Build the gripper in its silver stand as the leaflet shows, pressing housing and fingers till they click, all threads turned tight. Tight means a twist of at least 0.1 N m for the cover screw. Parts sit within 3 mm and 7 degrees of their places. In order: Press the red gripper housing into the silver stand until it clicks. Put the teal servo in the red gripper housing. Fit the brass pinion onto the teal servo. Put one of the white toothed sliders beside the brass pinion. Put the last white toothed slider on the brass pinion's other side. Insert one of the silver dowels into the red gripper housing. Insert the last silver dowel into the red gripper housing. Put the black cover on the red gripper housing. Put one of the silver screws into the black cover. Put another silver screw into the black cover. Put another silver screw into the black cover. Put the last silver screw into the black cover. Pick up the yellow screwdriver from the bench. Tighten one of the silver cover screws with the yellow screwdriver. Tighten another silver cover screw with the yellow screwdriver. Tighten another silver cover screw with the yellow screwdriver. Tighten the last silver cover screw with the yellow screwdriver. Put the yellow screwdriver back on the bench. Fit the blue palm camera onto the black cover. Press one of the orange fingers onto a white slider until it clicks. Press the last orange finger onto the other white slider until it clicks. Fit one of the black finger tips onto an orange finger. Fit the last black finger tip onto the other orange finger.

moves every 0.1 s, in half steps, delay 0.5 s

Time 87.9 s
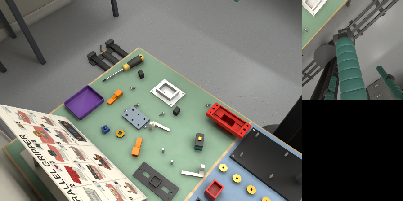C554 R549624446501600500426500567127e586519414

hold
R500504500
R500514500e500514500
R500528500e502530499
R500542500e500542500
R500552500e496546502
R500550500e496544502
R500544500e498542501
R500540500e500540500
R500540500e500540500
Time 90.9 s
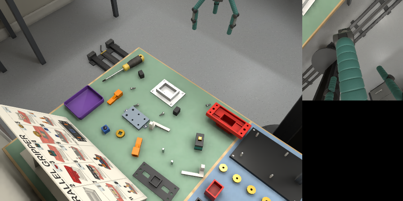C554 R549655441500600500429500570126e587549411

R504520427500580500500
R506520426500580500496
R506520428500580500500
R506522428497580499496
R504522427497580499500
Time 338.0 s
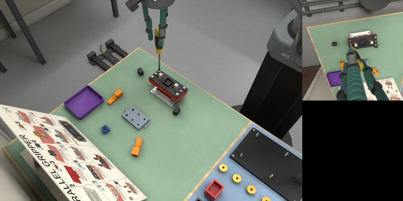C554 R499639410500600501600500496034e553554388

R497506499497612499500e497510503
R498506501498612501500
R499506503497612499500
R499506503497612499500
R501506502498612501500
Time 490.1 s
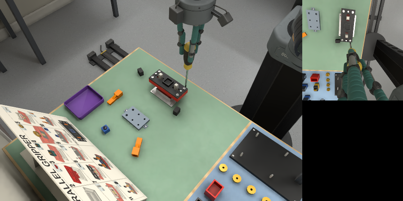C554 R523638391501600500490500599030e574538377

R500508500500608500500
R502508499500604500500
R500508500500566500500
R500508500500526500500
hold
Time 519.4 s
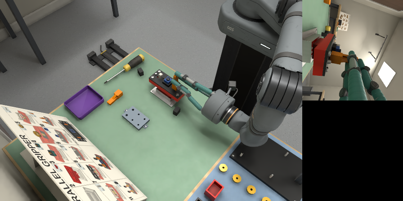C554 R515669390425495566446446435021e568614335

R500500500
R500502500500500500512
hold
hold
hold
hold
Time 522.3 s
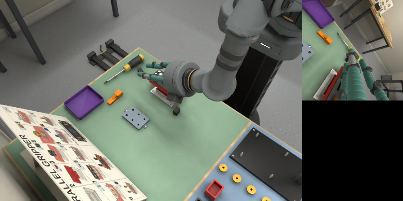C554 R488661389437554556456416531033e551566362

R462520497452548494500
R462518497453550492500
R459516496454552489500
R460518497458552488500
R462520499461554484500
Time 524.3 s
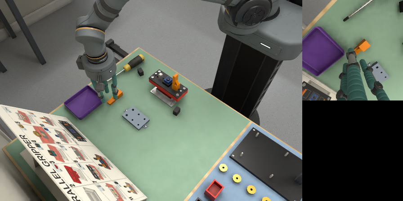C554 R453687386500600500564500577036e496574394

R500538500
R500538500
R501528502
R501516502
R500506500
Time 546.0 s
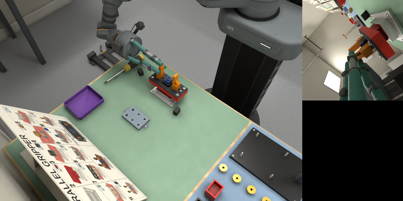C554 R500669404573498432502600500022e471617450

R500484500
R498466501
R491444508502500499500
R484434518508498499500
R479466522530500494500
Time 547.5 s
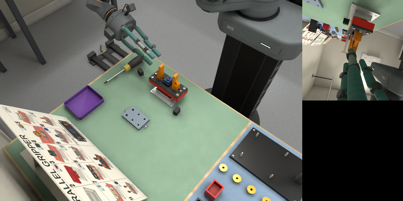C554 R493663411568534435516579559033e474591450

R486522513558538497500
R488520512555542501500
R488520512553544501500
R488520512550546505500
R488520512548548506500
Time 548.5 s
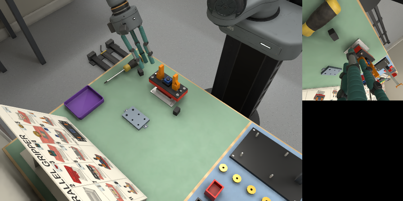C554 R487675416536587466572498569033e493565433

R485524515530552520500
R486524513521538515500
R487520510513522510500
R492514508507510506500
hold
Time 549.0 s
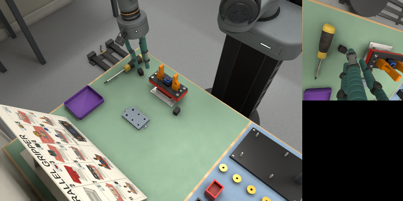C554 R484680420512599488597491523033e504558421

R500500500500500500500
hold
hold
R502514499500498500500
R501526497500496500500
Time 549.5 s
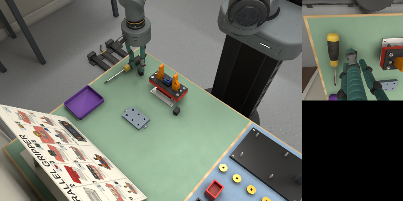C554 R481685422500600500600500497033e508560416

R501536497
R501538497
R500528500
R498516501
hold
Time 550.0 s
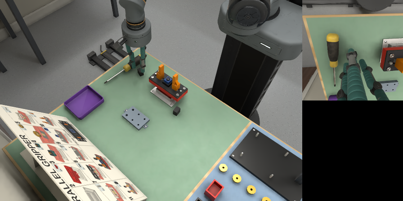C554 R481687422500600500600500498033e507560416

R500502500
hold
R502500499500500500478
hold
hold
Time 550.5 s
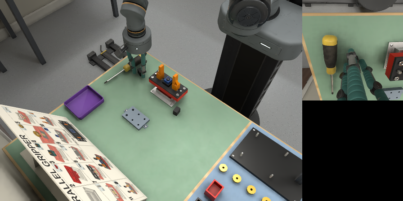C554 R481694422500600500600500499033e503566417

hold
hold
hold
hold
hold
hold
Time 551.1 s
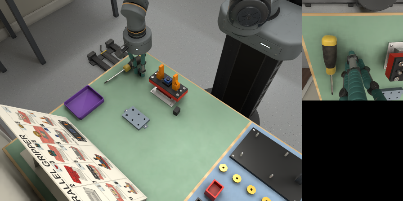C554 R481694422500600500600500499021e503566417

hold
R500486500
R503470497500502500500
R514446487500518500500
R527430476499538498500
R532424469499558498500
R533426466501572497500
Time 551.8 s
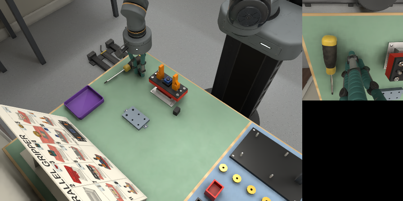C554 R481694422500600500600500499020e503566417

R533428466501580497500
R533428466499582498500
R536428467499582498500
R536428467499578498500
R541428459501568497500
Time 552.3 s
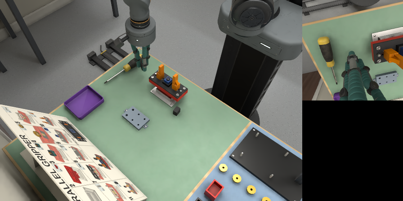C554 R485680417499600500597501474020e514555412

R546438454500552496500
R534484468499530498500
R515530485499510498500
R503540497
R497524499
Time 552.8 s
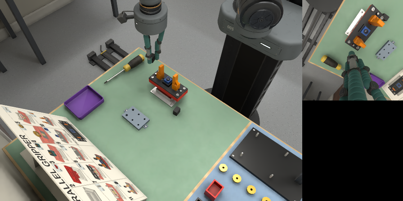C554 R494660409499600500554501416020e535543405

R500510500
R502502499
hold
hold
R501504502500502500500
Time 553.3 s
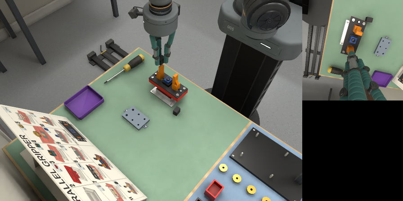C554 R501658402501600501532500405020e541541401

R503506503501506502500
R503508501
R500506500
R500506500
R500506500
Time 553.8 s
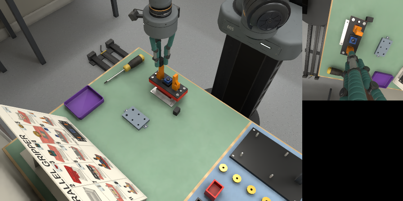C554 R501659402500600500532500405020e541542401

R500506500
R500506500
hold
hold
hold
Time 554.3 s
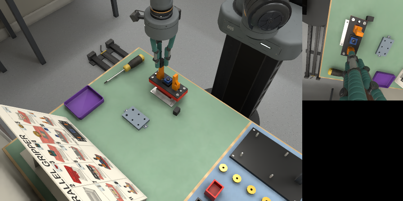C554 R502661403499600501529501404020e540542401

R500510500
R500522500
R500522500
R500514500
R500506500
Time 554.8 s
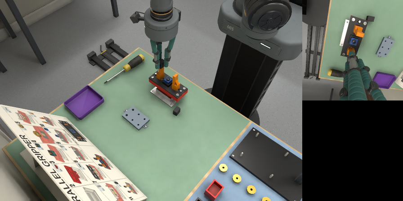C554 R502662403499600501529501404020e539543401

R500502500
hold
hold
hold
R500500500500500500510
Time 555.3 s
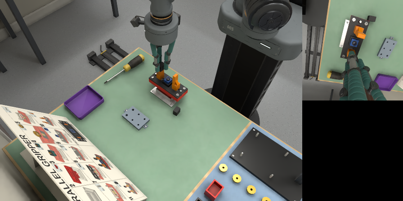C554 R502666403500600501529501404020e536544401

R500500500500500500509
hold
hold
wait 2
R500482500
R501462497500498500500
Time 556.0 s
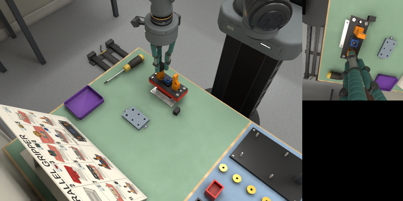C554 R502666403499600501529501404025e536544401

R507446480500486500500
R512444462502472499500
R514464457503450497500
R516490461504430494500
R512506467503422492500
R511508469502420495500
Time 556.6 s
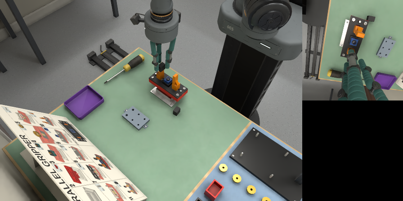C554 R502662402499600501530501405029e539542401

R511510469501420493500
R513510469501420493500
R512512471499420494500
R512514471499420492500
R510516472499420492500
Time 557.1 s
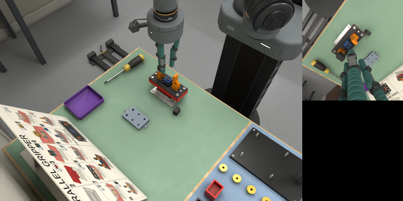C554 R505655393501600504572502430029e546540396

R508516473499422492500
R509518475498422490500
R510522476498420490500
R509528475498420490500
R511538474498426490500
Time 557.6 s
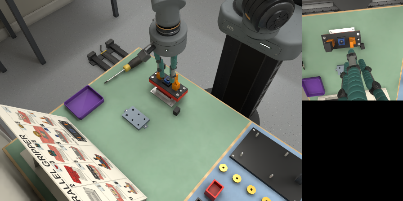C554 R508658385504600507600496498029e544541391

R510566476497452493500
R507588482498480496500e458552462
R504578490
R503552497498500501500
R500526500
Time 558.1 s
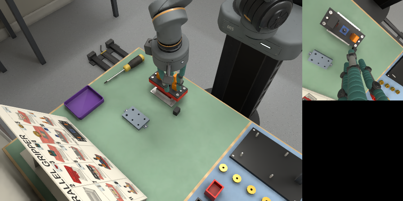C554 R511663378507599511574488566029e539544385

hold
R500500500
hold
R500502500
R503516497
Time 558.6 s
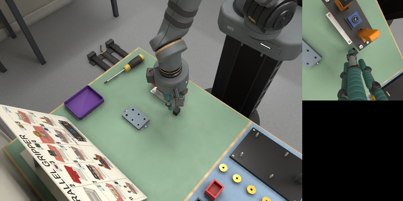C554 R512681374509599512557485581029e529555377

R508532492
R510544493
R507548495501500502500
R504536498
R502520499
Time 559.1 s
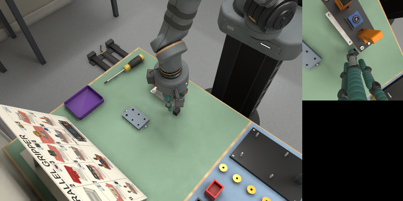C554 R512682374508599511557486581029e528556377

hold
R500502500
hold
R500500500500500500488
hold
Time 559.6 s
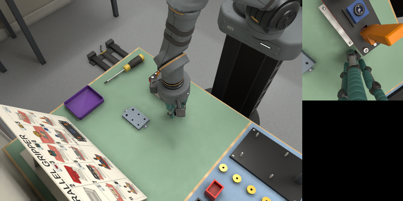C554 R514693373508599512557486581029e525564373

hold
hold
hold
hold
hold
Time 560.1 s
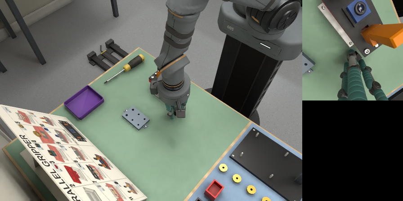C554 R514694373508599511557486581027e524564372

R500500500500500500507
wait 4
R498488501
R492476501
R467472510
R440478517498498501500
R432492518
R445504515
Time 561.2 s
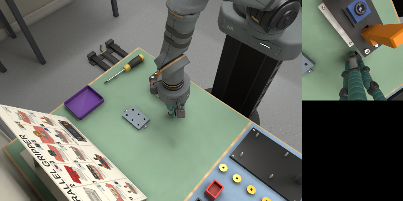C554 R514693373508599511557486581020e524564372

R471512508
R490514502
R498514501
R500514500
R500514500
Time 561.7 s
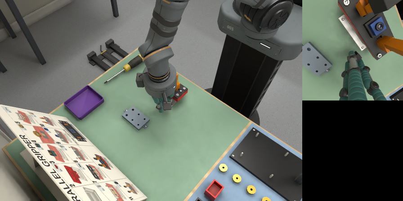C554 R502688376508599511557487581020e520561377

R500514500
hold
hold
hold
R500500500500500500510
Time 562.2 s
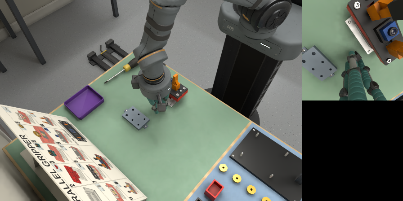C554 R500692376507599511557487581020e516565378

hold
hold
hold
hold
hold
R501482502494500502500
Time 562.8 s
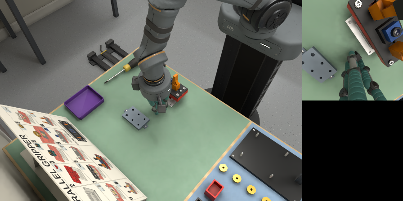C554 R500693376507599511557487581022e516566377

R504464505492500506503
R506458508487502510500
R507466510485502511500
R503480507490500507500
R502494504496500502500
hold
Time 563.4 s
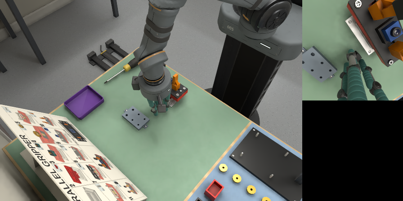C554 R500692376506599509556489582030e516565378

R500502500
hold
hold
hold
R500512500
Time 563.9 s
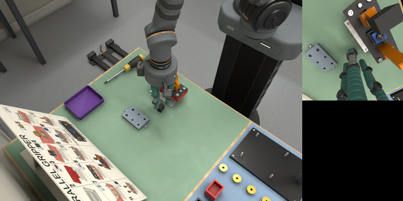C554 R501685378500600500557501582033e521556385

R502526499500498500500
R502536499
R500538500
R498528501
R500516500
R500506500
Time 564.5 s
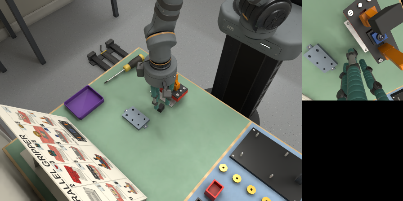C554 R501686378500600500557500582033e521557384

hold
hold
R500500500500500500478
hold
hold
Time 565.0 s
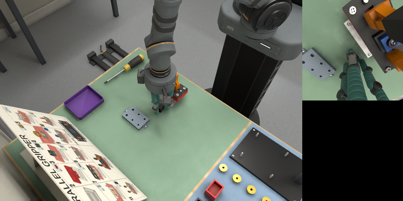C554 R501694378500600500557500582033e516563383

hold
hold
hold
hold
hold
hold
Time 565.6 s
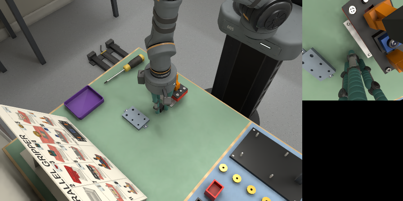C554 R501694378500600500557500582021e516564383

hold
R500486500
R502468504
R508440509500502500500
R515418515500504500500
R522402521500506500500
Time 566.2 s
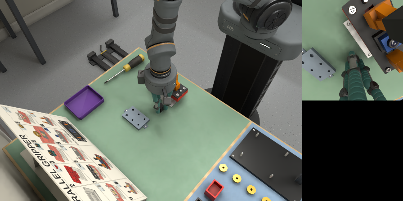C554 R501694378500600500557500582020e516564383

R526398526501508497500
R526396526501510497500
R526396526501510497500
R527396528500510496500
R527404528500508496500
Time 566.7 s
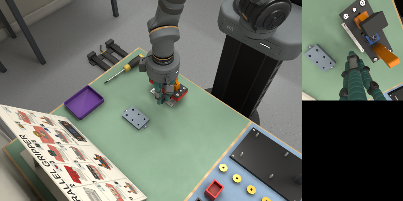C554 R503680380499600499558501581020e524554386

R524454527501506497500
R523510523
R513548514e478510490
R502556506e467518484
R502542499e473516488
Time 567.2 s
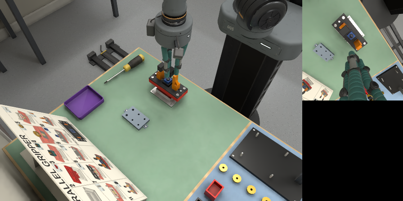C554 R510652388499600499565501576020e549537397

R500524500e489508494
R500510500
hold
hold
hold
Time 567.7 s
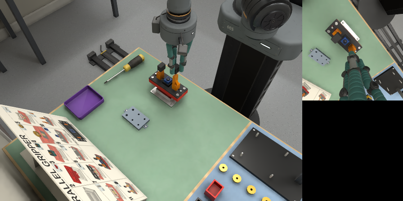C554 R514657392501600499566500575020e551538397

hold
R500504500
R500506500
R500508500
R500508500e501508497
R500506500
R500506500
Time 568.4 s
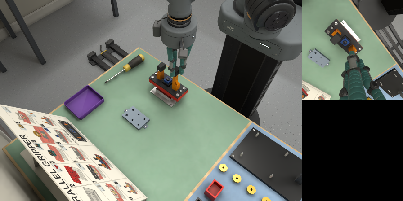C554 R514659391500600499566500575020e549539396

R498506501
R498506501
R500502500
hold
hold
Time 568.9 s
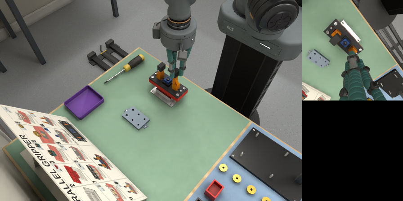C554 R514661391501600499566500575020e549540396

hold
R500512500
R500522500
R500522500
R500514500
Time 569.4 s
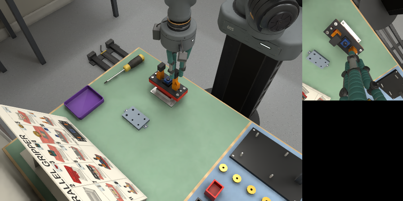C554 R514662391500600499566500575020e548541396

hold
R500504500
hold
hold
R500502500
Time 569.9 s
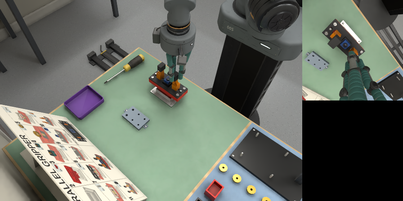C554 R514666391501600499566500575020e545542396

R500500500500500500510
R502500499500500500508
hold
R500500500
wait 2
R500486500
